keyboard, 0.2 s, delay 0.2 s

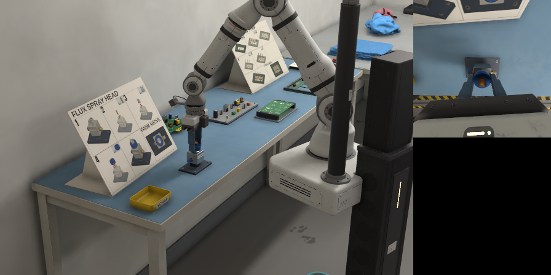R -42 833 1935, 0 100 0, 43 0 90, 38. Camera 918, 0 38 92, 100 0 0

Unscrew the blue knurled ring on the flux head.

> x38
